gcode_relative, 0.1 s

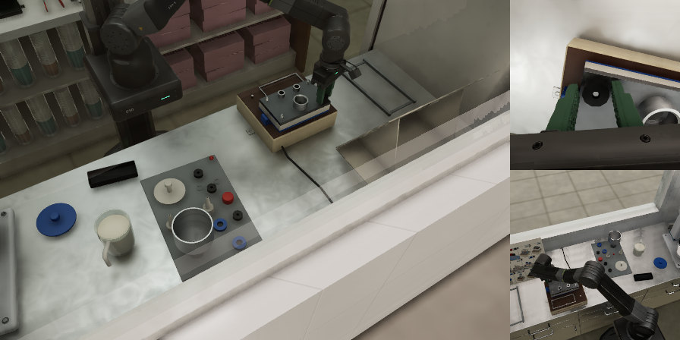R 531 451 129, 0 1 -100, 31 -95 0, 35. Base. Camera 1285 -295 1099, -50 34 -80, 52 85 3

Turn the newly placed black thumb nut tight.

G91 G1 X0.0 Y0.0 Z0.0 A0.0 B0.0 C12.0 S35.0
